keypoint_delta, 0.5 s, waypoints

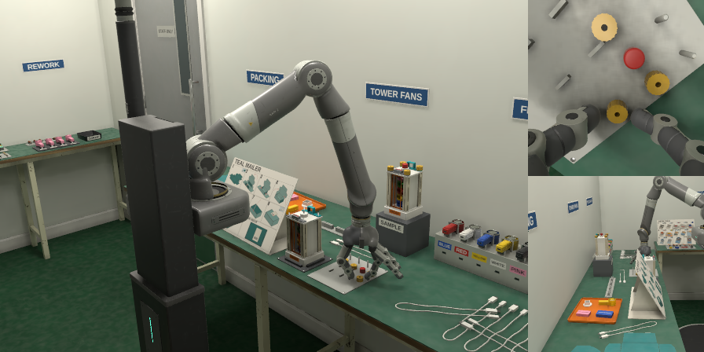R 279 849 1555, -1 100 0, 99 1 -11, 30, tips 0 -28 176, 30 124 157, 0 25 178, -30 124 157. Base. Camera 881, -1 31 95, 100 4 0

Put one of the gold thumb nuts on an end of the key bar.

R500504500510500499492500501t500505500i500500500m500495500r500500500 B500500500
